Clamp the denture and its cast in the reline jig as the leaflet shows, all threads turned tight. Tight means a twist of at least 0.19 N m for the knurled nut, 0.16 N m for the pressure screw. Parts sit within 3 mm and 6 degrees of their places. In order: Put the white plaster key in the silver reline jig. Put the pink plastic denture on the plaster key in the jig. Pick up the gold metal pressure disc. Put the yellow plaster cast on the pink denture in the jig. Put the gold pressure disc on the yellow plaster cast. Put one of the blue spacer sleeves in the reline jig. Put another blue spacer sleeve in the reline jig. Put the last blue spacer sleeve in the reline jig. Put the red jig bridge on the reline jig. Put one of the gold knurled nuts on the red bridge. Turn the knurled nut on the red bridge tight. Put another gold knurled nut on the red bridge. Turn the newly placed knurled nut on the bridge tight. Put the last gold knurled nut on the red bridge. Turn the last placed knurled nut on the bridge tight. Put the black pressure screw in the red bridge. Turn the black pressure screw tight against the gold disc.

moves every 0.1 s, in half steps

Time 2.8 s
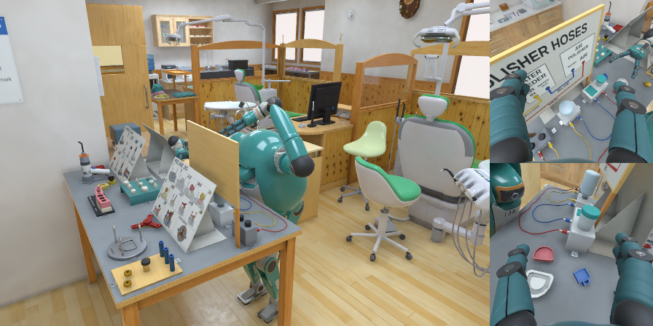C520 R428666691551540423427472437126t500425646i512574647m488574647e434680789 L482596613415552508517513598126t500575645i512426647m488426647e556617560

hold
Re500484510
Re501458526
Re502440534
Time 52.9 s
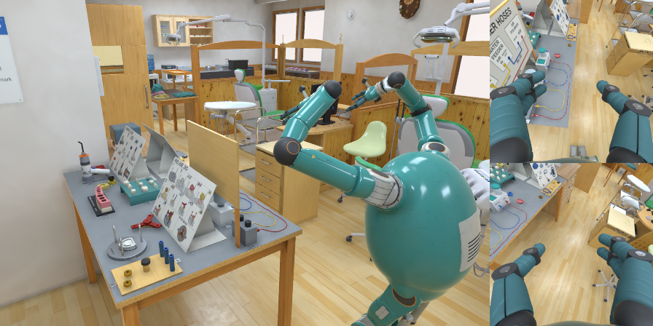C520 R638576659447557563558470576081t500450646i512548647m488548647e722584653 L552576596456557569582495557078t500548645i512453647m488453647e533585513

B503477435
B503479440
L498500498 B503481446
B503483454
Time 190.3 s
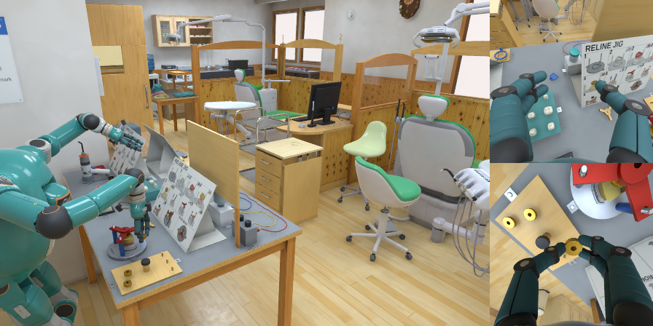C520 R401673530500600500492500600016t500484645i512518647m488517647e363621466 L373622647580557516524495403073t500546645i512455647m488456647e287604700

R483470538498412500500t500512495i500490496m500490496
R485474537498412502500
R484480535498412502500m500490496
R485484537498412500500
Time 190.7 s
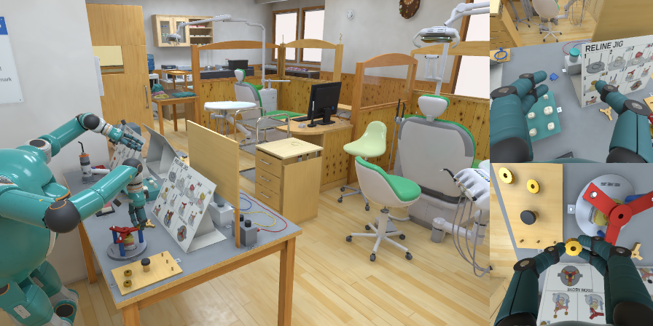C520 R398667538499600500432500574016t500484645i512517646m488517646e366620472 L373622647580557516524495403073t500546645i512455647m488456647e287604700

R485486537498414500500e513492526
R485488537500414500500e513492526
R484488535500412500500e511496526
R484490535498412500500e511500528
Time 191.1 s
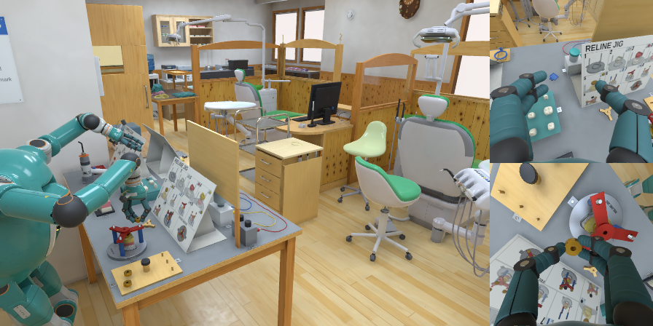C520 R395665545500600500403500526015t500484645i512517646m488517646e369619477 L373622647580557516524495403073t500546645i512455647m488456647e287604700

R485486537498412500500e512496530
R483492538498412502500
R485490537500412500500
R486496535500414500500e509482525
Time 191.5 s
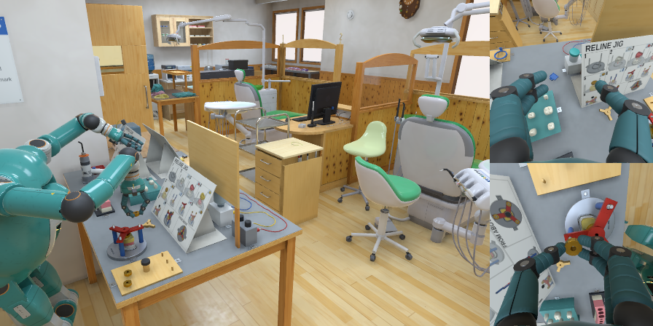C520 R391662554500600500412499453015t500484645i512517646m488517646e372619484 L373622647580557516524495403073t500546645i512455647m488456647e287604700

R487510529498426500500e506482521
R490524522500444500500
R494528513500468500500
R497526505500488500500
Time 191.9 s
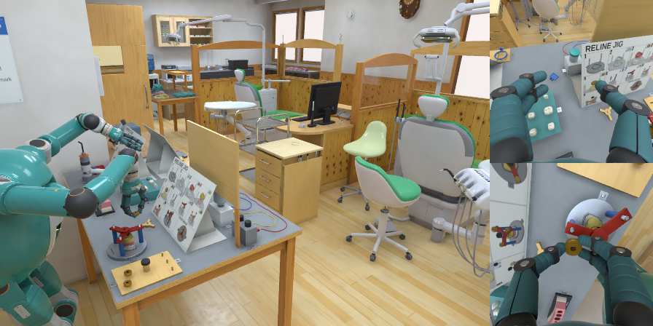C520 R388666559500600499439499421015t500484645i512517646m488517646e373618488 L373622647580557516524495403073t500546645i512455647m488456647e287604700

R500514500
R500508500
hold
hold
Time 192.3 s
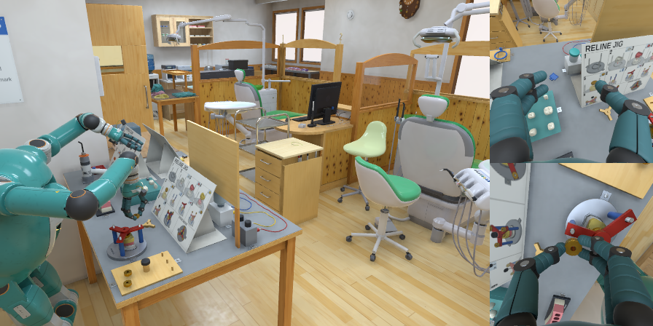C520 R388668559500600500440500420015t500484645i512517646m488517646e373620487 L373622647580557516523495403073t500546645i512455647m488456647e287604700

hold
R511508492
R518516487
R516520489
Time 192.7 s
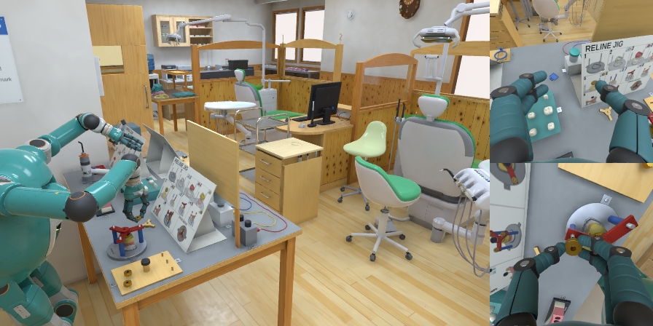C520 R390670558500600500440500420015t500484645i512517646m488517646e372621486 L373622647580557516523495403073t500546645i512455647m488456647e287604700

R509518494
R502512498
hold
hold
hold
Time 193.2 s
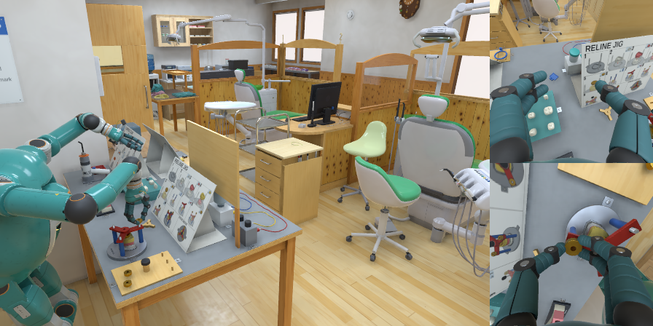C520 R391672557500600500440500420015t500484645i512517646m488517646e372622486 L373622647580557516524495403073t500546645i512455647m488456647e287604700

R500502500
R500506502
R500510502
R500512500
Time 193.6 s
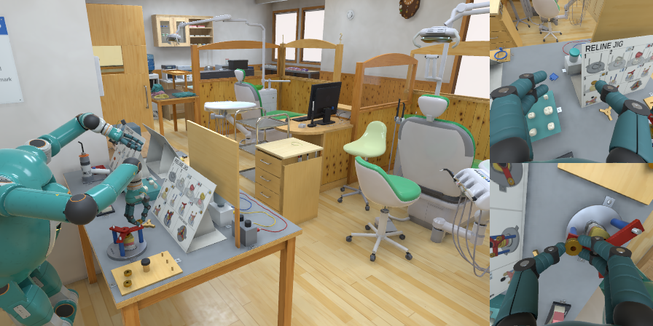C520 R391674557500600500440500420015t500484645i512517646m488517646e372622486 L373622647580557516524495403073t500546645i512455647m488456647e287604700

R500512500
R500500500
R500498500
hold
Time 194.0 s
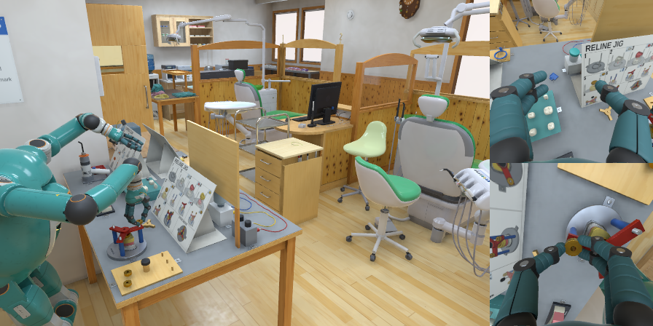C520 R391674557500600500440500420015t500484645i512517646m488516646e372623486 L373622647580557516524495403073t500546645i512455647m488456647e287604700

hold
hold
hold
hold
R500504500
